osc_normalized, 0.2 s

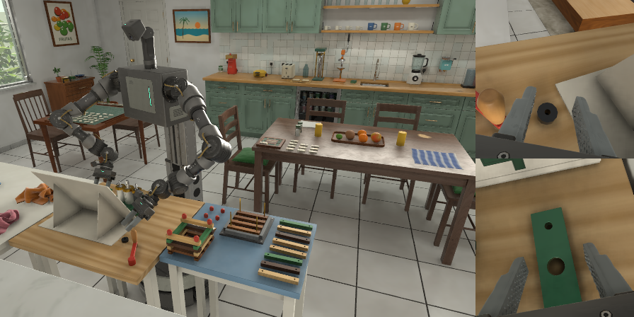R 386 -117 27, 57 21 -80, 34 -94 0, 62. L 524 331 77, 80 -23 -56, -27 -96 0, 41. Base. Camera 1134 1396 880, -73 -56 -40, -61 79 -1

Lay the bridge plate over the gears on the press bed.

[0.005, 0.000, -0.036, 0.006, -0.004, -0.001, -0.14, 0.000, 0.000, 0.000, 0.000, 0.000, 0.000, 0.25, 0.000, 0.000, 0.000]
